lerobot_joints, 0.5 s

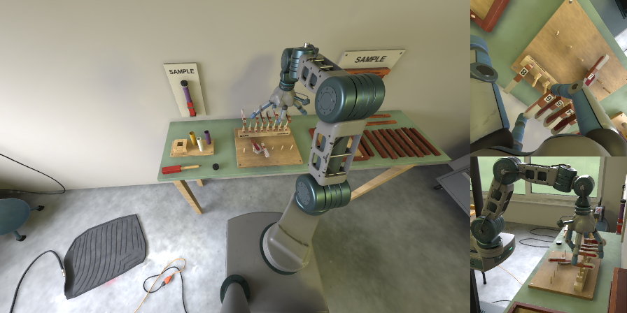R joints 36 -45 18 88 4 73 -88, 594 -47 130, 2 -2 -100, -6 100 -2, 160, tips 0 -126 136, 19 0 158, 0 124 138, -80 0 160. Torso joints 519. Base. Camera 12 163 646, 57 0 -82, -1 -100 0
{"j1.pos": 36.1, "j2.pos": -44.7, "j3.pos": 17.8, "j4.pos": 88.2, "j5.pos": 3.6, "j6.pos": 73.1, "j7.pos": -88.3, "grip.pos": 100, "thumb_x.pos": 0.0, "thumb_y.pos": -126.3, "thumb_z.pos": 135.8, "index_x.pos": 18.6, "index_y.pos": 0.0, "index_z.pos": 158.4, "middle_x.pos": 0.0, "middle_y.pos": 123.8, "middle_z.pos": 137.5, "ring_x.pos": -79.9, "ring_y.pos": 0.0, "ring_z.pos": 160.2, "t1.pos": 519.0, "forward.pos": 0.0, "left.pos": 0.0, "turn_left.pos": 0.0}

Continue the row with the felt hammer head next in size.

{"j1.pos": 36.8, "j2.pos": -44.9, "j3.pos": 17.9, "j4.pos": 89.9, "j5.pos": 1.8, "j6.pos": 70.8, "j7.pos": -87.2, "grip.pos": 100, "thumb_x.pos": 0.0, "thumb_y.pos": -126.4, "thumb_z.pos": 135.9, "index_x.pos": 5.7, "index_y.pos": 0.0, "index_z.pos": 152.2, "middle_x.pos": 0.0, "middle_y.pos": 125.8, "middle_z.pos": 135.6, "ring_x.pos": -66.7, "ring_y.pos": 0.0, "ring_z.pos": 162.4, "t1.pos": 519.0, "forward.pos": 0.0, "left.pos": 0.0, "turn_left.pos": 0.0}
